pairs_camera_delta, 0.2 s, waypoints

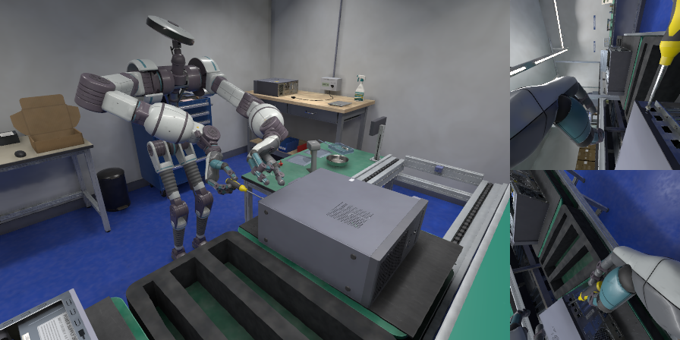R -89 46 1062, 75 36 -56, -40 91 4, 14, tips 21 40 153, 34 73 154, 8 75 154. L 55 31 872, 38 76 -53, 77 6 64, 24, tips 21 -27 153, 22 -89 155, 9 -54 93. Base. Camera 1496, -1 -91 -41

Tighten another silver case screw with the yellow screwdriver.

R: position x=+0 y=+0 z=+0 grip=-13 thumb thumb_x=+2 thumb_y=+19 thumb_z=-6 index index_x=-2 index_y=-10 index_z=-4 middle middle_x=+0 middle_y=-8 middle_z=-3 | L: position x=+0 y=+0 z=+0 grip=-1 thumb thumb_x=+0 thumb_y=+0 thumb_z=+0 index index_x=+0 index_y=+0 index_z=+0 middle middle_x=+0 middle_y=+0 middle_z=+0 | base forward=+0 left=+0 turn_left=+0.0
